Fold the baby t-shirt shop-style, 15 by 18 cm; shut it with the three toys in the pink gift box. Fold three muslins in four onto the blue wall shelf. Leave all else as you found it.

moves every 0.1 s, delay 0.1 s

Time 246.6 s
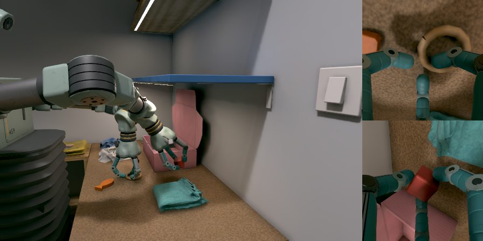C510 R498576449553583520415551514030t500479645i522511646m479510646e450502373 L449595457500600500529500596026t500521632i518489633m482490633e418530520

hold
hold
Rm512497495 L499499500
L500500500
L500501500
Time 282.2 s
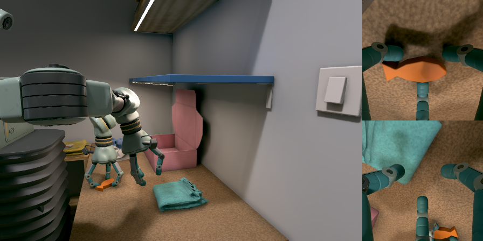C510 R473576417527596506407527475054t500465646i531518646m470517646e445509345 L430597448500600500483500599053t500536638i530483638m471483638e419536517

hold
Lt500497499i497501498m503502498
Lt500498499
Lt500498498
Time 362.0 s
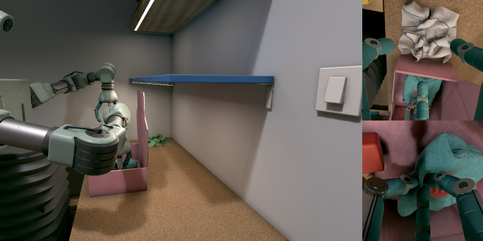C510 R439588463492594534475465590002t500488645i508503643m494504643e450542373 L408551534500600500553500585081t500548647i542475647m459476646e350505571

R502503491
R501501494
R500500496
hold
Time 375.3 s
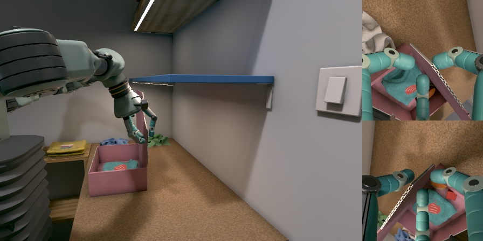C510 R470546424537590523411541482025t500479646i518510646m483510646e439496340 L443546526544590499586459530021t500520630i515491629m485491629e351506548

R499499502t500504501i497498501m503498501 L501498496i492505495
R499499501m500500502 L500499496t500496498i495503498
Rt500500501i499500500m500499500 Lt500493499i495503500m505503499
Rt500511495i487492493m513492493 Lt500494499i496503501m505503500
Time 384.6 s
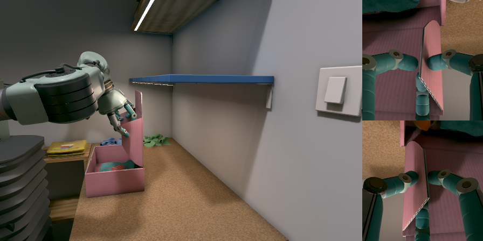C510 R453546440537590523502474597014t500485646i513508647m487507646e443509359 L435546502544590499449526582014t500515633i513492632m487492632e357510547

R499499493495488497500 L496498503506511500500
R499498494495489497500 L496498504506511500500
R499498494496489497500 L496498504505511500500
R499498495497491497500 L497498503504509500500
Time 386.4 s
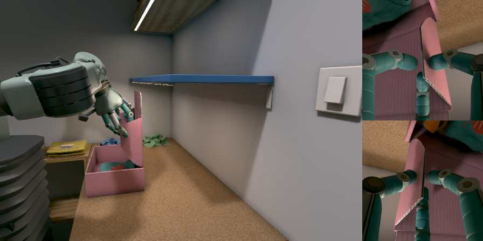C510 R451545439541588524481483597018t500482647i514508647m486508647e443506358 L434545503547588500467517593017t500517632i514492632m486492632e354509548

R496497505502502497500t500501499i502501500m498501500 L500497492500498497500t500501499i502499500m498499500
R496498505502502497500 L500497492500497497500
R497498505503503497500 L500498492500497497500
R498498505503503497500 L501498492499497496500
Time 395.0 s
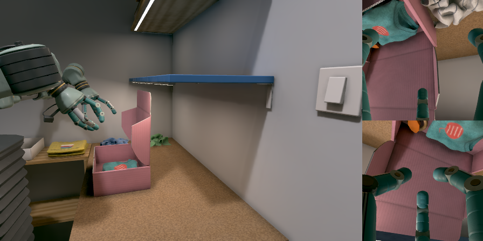C510 R424539446561574527467493594034t500475646i522512647m478513647e421494368 L406546512547588491467527590124t500572648i560465649m440465649e321514552

R499486511490486492500t500499500i502501500m499501500 L501499521494510507500t500499499i500500498m500500498
R500486511489487492500t500499500 L503499520494510506500t500496499i498501499m503501499
R500487511489487491500t500498500i502501500m499501500 L504499518493509505500t500494500i497502500m503502500
R500488511489487491500 L504500516493509504500i496502500m504502500
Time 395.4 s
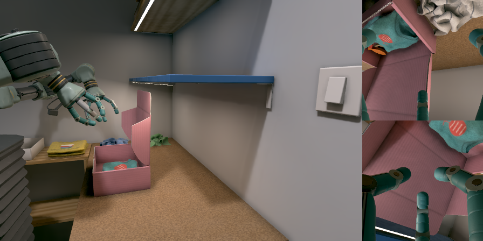C510 R425534450564571528451511586038t500473647i523513647m477513647e418488372 L407546520536590477476533591125t500570647i561464647m439465647e321514552

R500488511489487491500m498501500 L505500514494509502500i496503500m504503500
R501487511488487491500 L506500511494508501500m504502500
R501488511488487491500t500499500i501501500 L507500509494508499500t500499500i496502500m504502500
R501489512488487491500 L507500506493507498500t500498500i496502500m504502500
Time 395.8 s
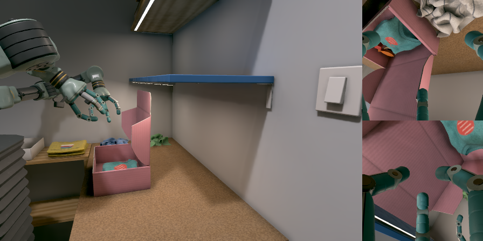C510 R425530455567568528441527576040t500472647i524514647m475514647e415483375 L409546525531589467484539591117t500567647i558467647m443467647e323515552

R501489512488488491500t500498500i502501500m499500500 L508501504493507496500t500497500i496502500m504503500
R501489512488488491500t500499500 L509501503494507495500t500497500i496502500m504502500
R501489512488488491500t500499500m499501500 L511501503494507494500t500497500i496502500m504503500
R502490511488488491500 L513501502494506494500t500497500i496503500
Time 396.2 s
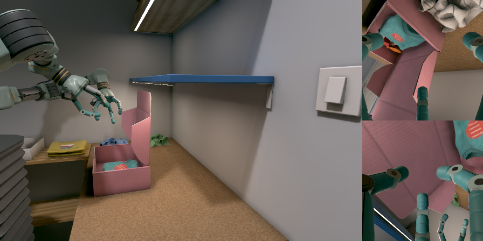C510 R426526460571565529433548556044t500470647i526515647m474515647e411477380 L412547528531584454497549587107t500563647i553469647m448470647e327517551

R503490512487488491500t500499500m499501500 L515501502493506494500t500497500i496503500m504502500
R504490512487488491500 L516502502493506494500t500496500i496502500
R504490513487489491500t500499500i501501500m499500500 L517502502493506494500t500496500i496502500m504502500
R504491513487489491500t500499500 L519503502493505494500t500496500
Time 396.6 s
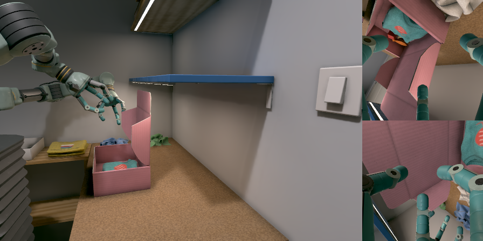C510 R427523465573562529432563538045t500469647i526515647m474516647e408474382 L418548528532577445506556583099t500560647i549472647m451472647e330518551

R504491513486489491500t500499500m499501499 L520503502493505493500t500496500i496502500m504502500
R505491512486489491500t500499500 L521503501492505493500t500496500
R505491512486490491500t500499500i501500500m499501500 L522503500492505493500t500496500i496502500m503502500
R505492513486490491500 L523503499492505493500t500497500
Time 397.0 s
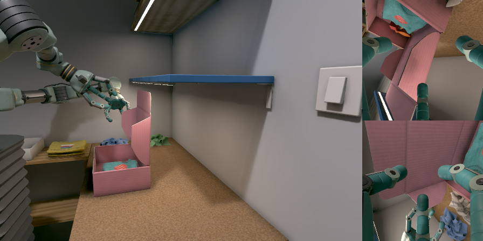C510 R430520470576558529436575516047t500468647i527516647m473516646e404471387 L426549529534568436517563576090t500555647i545474647m455474646e338521549

R506492513486490491500t500499500m499500500 L524504499492505493500t500497500i497502500m503502500
R505493512487491492500 L523503498493504494500t500497500
R505494510489492493500 L520503497494503494500t500496500
R503495507492494495500 L515501497496502495500i496503500m504502500
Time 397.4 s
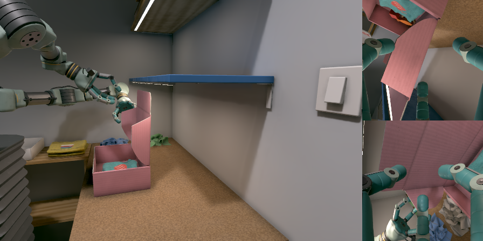C510 R432517476579555528445583493049t500467647i528516647m472516646e400468392 L435551529535558426528569567083t500551647i542476647m458476647e350523544

R502496504494496496500 L509500498497501497500t500492499i489506499m511506499
R500497501 Lt500498500i497502500m503502500
Li503498500m497498500
hold
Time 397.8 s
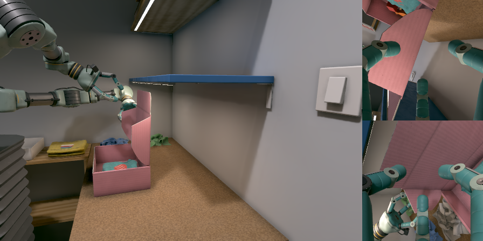C510 R434516478580553528450585482049t500467647i528516647m472516646e398468394 L440552529536553423532571563068t500545646i535480646m465480646e356524540

Lm496498500
Lt500501500
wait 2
L498499497
hold
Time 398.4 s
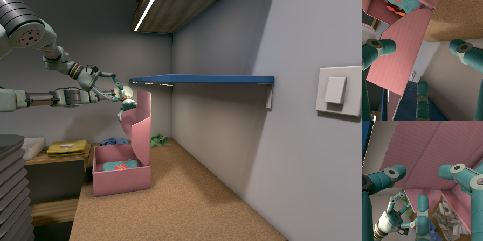C510 R434516478580553528450585482049t500467647i528516647m472516646e398468394 L440552529536553423532571563078t500547647i541477646m459477646e356524540

hold
L498498497
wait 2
L499498497
L500498495
L501498492t500499500
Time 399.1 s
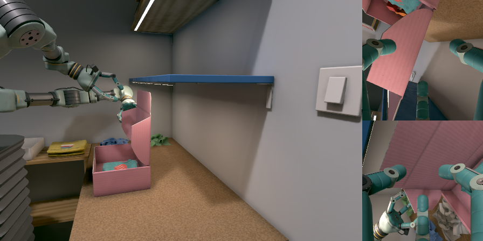C510 R434516478580553528450585482049t500467647i528516647m472516646e398468394 L440552529536553423532571563078t500547647i541477646m459477646e356524540

L501499491
L501499492
L501498492
L501498492
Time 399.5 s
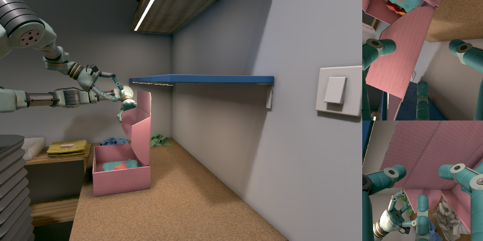C510 R434516478580553528450585482049t500467647i528516647m472516646e398468394 L441552526536553423532571563077t500547647i541477646m459477646e356525540

L501498491
L500499492t500499500i499501500m501500500
L500498492
L501498492
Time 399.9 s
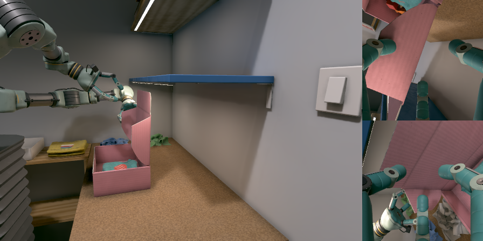C510 R434516478580553528450585482049t500467647i528516647m472516646e398468394 L442552524536553423532570563076t500546647i540477646m460477646e355525541

L501498492m501501500
L501498491
L501498491t500499500i499500500
L501498491t500497500i496502500m503502500
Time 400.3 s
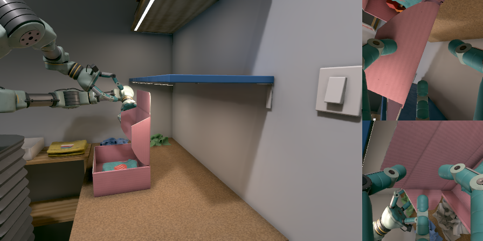C510 R434516478580553528450585482049t500467647i528516647m472516646e398468394 L442552521536553423532570563075t500546647i540478646m460477646e355526541

L500499492t500493499i491504499m508505499
L500499492t500500499i499500500m501500500
L500498492t500501500i500499500m499500500
L501498492i503497501
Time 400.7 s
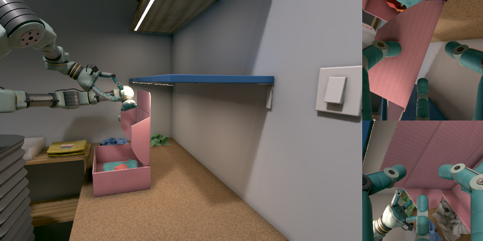C510 R434516478580553528450585482049t500467647i528516647m472516646e398468394 L443552519536553423532570563067t500542646i535480646m464479646e355526541

L500498492501500499500t500500501i500499500m501500500
L497499493503501498500t500496499i494502499m506503499
L494499495505501497500t500492498i489506498m511506498
L493499496506502497500t500489498i487507497m513508497
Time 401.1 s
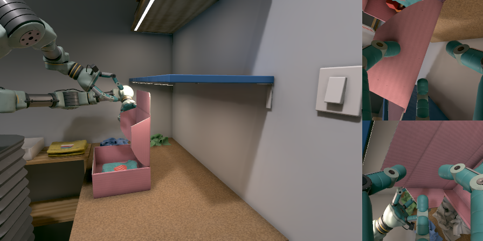C510 R434516478580553528450585482049t500467647i528516647m472516646e398468394 L443552517536554424534569565064t500541646i534480646m466480646e354527541

L492498496506502497500t500502501i504498501m496498501
L493498496507502497500t500503501i508495502m493496502
L492498496506501498500t500505501i512493503m489493503e494495504
L493497495505501499500i508495502m496497501e495493503
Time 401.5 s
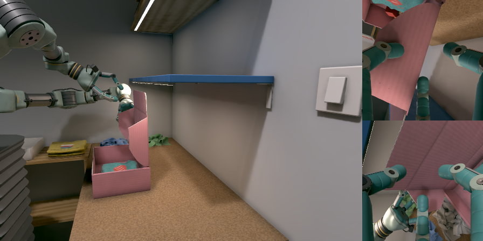C510 R434516478580553528450585482049t500467647i528516647m472516646e398468394 L441552516537559428538561569061t500539646i533481646m466481646e351526543

Re500501502 L493497495503501499500i506496501m499499500e497496502
L493497495503501499500
L494495496503501500500i501498500
L494497496m501500500
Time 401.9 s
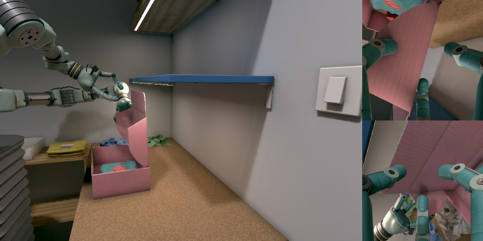C510 R434516478580553528450585482049t500467647i528516647m472516646e398467394 L438551515537562430539558572068t500540646i539478647m464480647e348524545

L496497497i498500500
L497497497i497501500
hold
Li497501499
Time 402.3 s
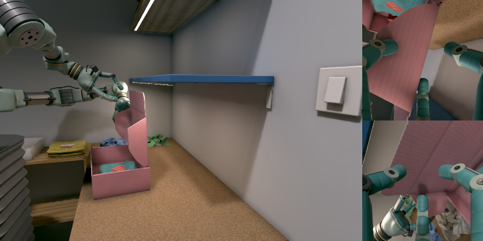C510 R434516478580553528450585482049t500467647i528516647m472516646e398467394 L437551515536563431539557572067t500540646i538478647m464480647e347523545

Li497501499m501499500
Li497501499
R501498499
R504497500500499500500 Lm501499500
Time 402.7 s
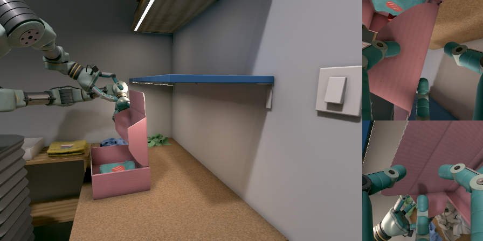C510 R434516478580553528450585482049t500467647i528516647m472516646e398467394 L437551515536563431539557572065t500540646i535480646m465480647e347523545

R505496500500498500500
R506496500
R505497499
R505497499500499500500
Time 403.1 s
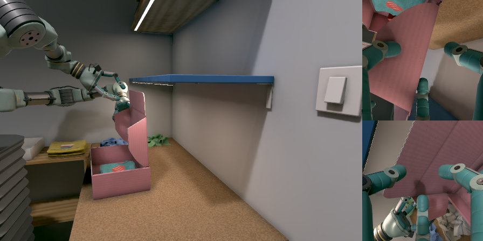C510 R436515479579553529450585481049t500467647i528516647m472516646e399468393 L437551515536563431539557572064t500540646i535480646m465480647e347523545

R505497500500498500500 Li499500501
R505497500
R506497500501499500500
R506498499501499500500
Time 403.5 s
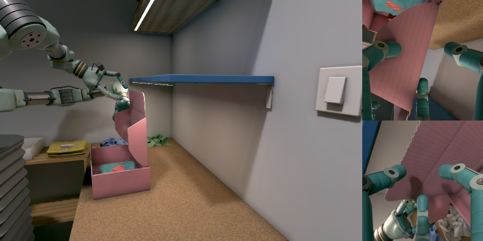C510 R438515479579553531450585480049t500467647i528516647m472516646e400469392 L437551515536563431539557572064t500540646i534480647m465480647e347523545

R506498500 Li501500500
R505498500
R505498500
R505499500
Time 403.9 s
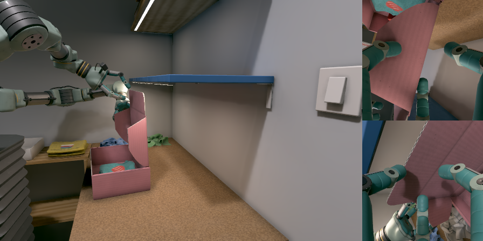C510 R441515480579553532450585480049t500467647i528516647m472516646e401470392 L437551515536563431539557572064t500540646i535480647m465480647e347523545

R505499500 Lm501500499
R505499501
R504499501500499500500
R505499501 Li500499499
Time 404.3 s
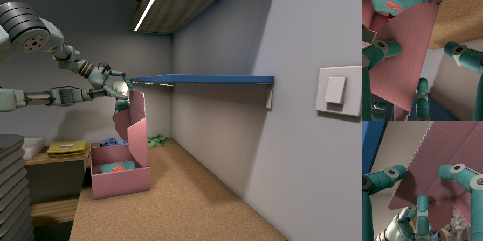C510 R443515481579553532450585480049t500467647i528516647m472516646e402471392 L437551515536563431539557572064t500540646i535480647m466480646e347523545

R505499501 Lm500499500
R505500501
R504501501
R504502500 Lm500499501
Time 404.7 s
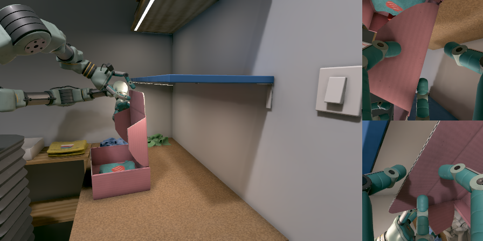C510 R445515482578553532450584480049t500467647i528516647m472516646e403472392 L437551515536563431539557572064t500540646i535480646m465480646e347523545

R503503500 Li501499501
R502504500 Lm500500501
R501504500
R501504499t500501500
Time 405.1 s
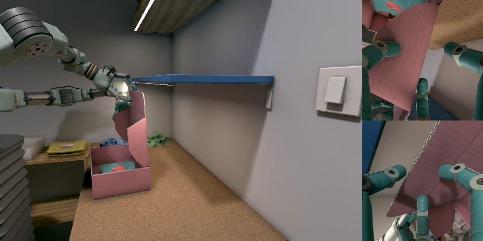C510 R447517482578553532451585480049t500467647i528516647m472516646e403474393 L437551515536563431539557572065t500540646i535480647m465479647e347523545

R501504499 Li500499500
R500505498
R500505498
hold
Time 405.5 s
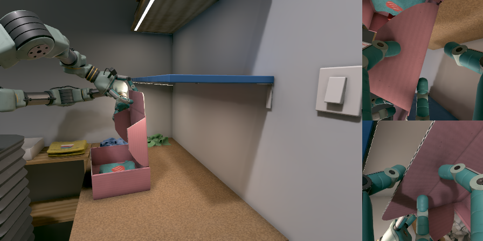C510 R447520482578553532451585480049t500467647i528516647m472516646e404475394 L437551515536563431539557572065t500540646i536480647m465479647e347523545

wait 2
Rt500501500i499500499m501499500
R499498499t500502500
R499497499t500501500i499499500m500500501
R499496499t500505498i494496498m505497498
Rt500509497i488493496m511494496 Li499499500
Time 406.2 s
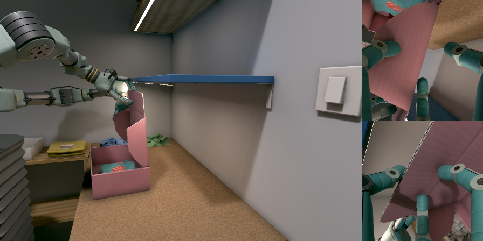C510 R448520483578553532450585480047t500468647i527515647m472516647e404476394 L437551515536563431539557572065t500540646i536480647m465479647e347523545

R499495498t500513495i483490493m516491493
R498495498t500509497i489494495m510494496
R499495498t500509497i490493495m509494496
R499496499500500499500i495495497m505496498
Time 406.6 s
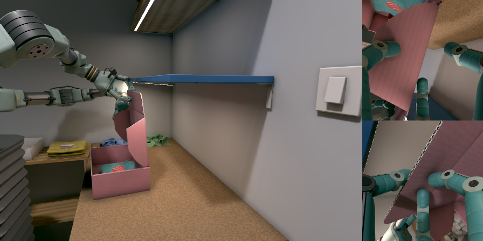C510 R447518482578554532450584480020t500477644i512509641m486509641e404475393 L437551515536563431539557572065t500540646i535479647m465479647e347523545

Rt500511497i493494497m508494497
Ri494494498
Rt500511497m506495498
Rt500511496i495494498m505495498
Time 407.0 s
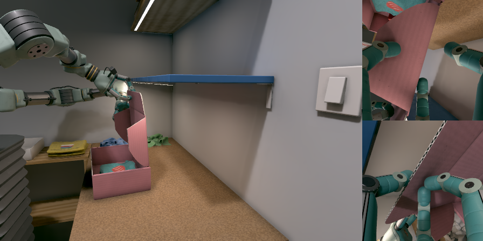C510 R447518482578554532450584480011t500480645i507507640m492507640e404475394 L437551515536563431539557572065t500540646i535479647m465479647e347523545

Rt500512496i494494498 Li500500501
R499498498t500512495i494493497m505494498
R498499498
R496499497 Li501500500
R495500497
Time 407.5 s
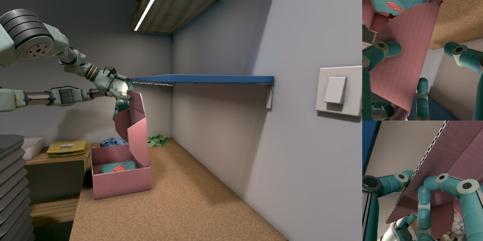C510 R447518482578554532450584480009t500481645i506507641m493507640e404475394 L437551515536563431539557572064t500540646i534480647m465480647e347523545

R494500496
R493500496
R493501496
R494501496 Li500499499
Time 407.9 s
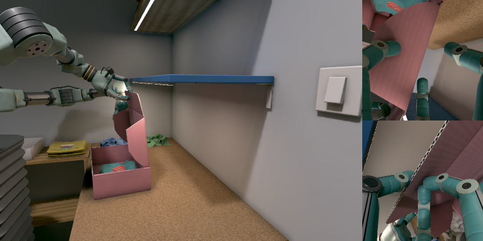C510 R445518481578553532451584480008t500482645i506506641m493506641e403474393 L437551515536563431539557572065t500540646i536480647m465479647e347523545

R494501496t500513495i493493496m506494497
R494502496
R494503497 Li499500500
R495504497501500499500 Li499500500
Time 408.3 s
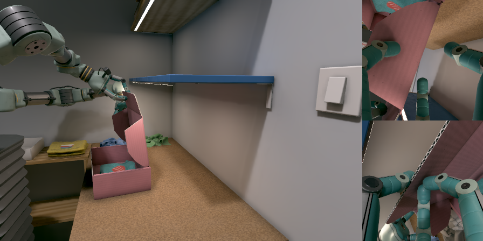C510 R442519480578553532451585480007t500483645i506506641m493506641e403473392 L437551515536563431539557572065t500540646i536480646m465479647e347523545

R495505497
R495506497
R495507497500500499500
R495507497500500498500
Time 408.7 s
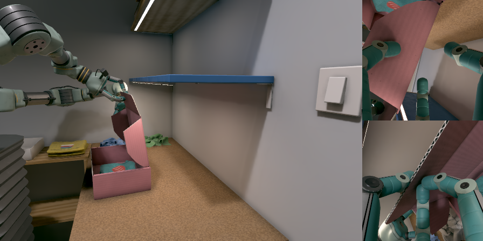C510 R441520480579552533451585480005t500483645i506504641m494504641e403473392 L437551515536563431539557572065t500540646i535480646m465479647e347523545

R496507497
R496508497501500498500
R496509498
R496509498i494497497
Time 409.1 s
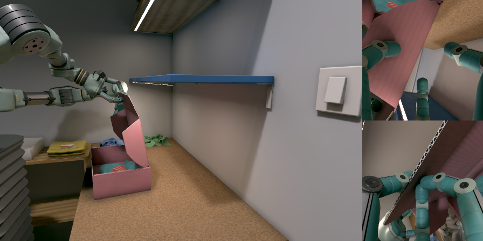C510 R439521479580550533454586481004t500483645i505503640m494503640e403472392 L437551515536563431539557572065t500540646i535480646m465479647e347523545

R497510498500501499500
R497511498
R498512498500500499500
R498511498500500498500
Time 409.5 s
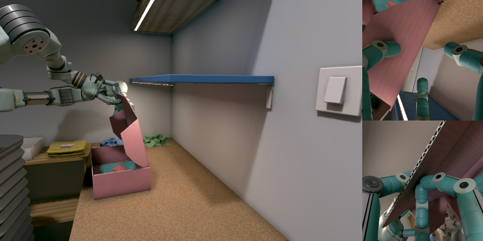C510 R437523478581549533454587482003t500483645i505502640m494503640e403473393 L437551515536563431539557572065t500540646i535480646m465479647e347523545

R498509498
R497509497501500498500
R497508498
R498510498501500498500
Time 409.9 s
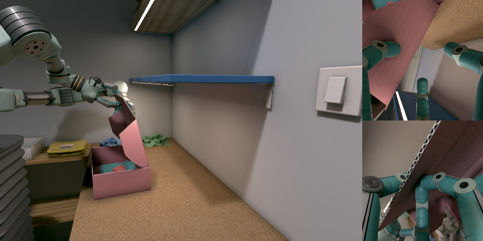C510 R436525478582547534457588482003t500483645i505502640m494503640e403473393 L437551514536563431539557572065t500540646i535480646m465479647e347523545

R499510498t500511495
R498510498500500498500
R498509498
R499508498500500499500
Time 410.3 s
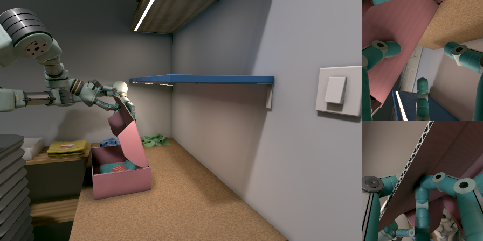C510 R436528478583545534459589483003t500484645i505502640m494503640e403474394 L437551515536563431539557572065t500540646i535480646m465479647e347523545

R499506499500500499500
R500505499
hold
hold
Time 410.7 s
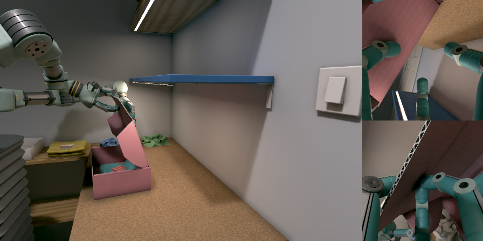C510 R435529478583544534459590483003t500484645i505502640m494503640e403474395 L437551514536563431539557572065t500540646i535480646m465479647e347523545

Rt500514493i490495494m509496495
R501503499t500518490i486493490m513494491
R502502500501500499500i485492490m514493491 L500499500
R504502501501500498500t500520489i484491489m515492489
R505501501502500496500m515492490 L500499501501500499500
R506501502502500496500 L500499501
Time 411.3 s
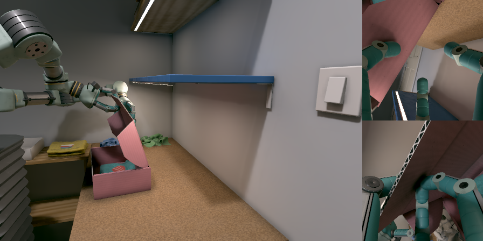C510 R436529478583543534460590484003t500484644i505502640m494503640e403475395 L437551515536563431539557572065t500540646i535479646m465479647e347523545

R506501502502500496500 L500499501
R506501502501500496500 L500499501
R506501502501499496500 L500500501500500499500
R506501502502499495500 L500500501
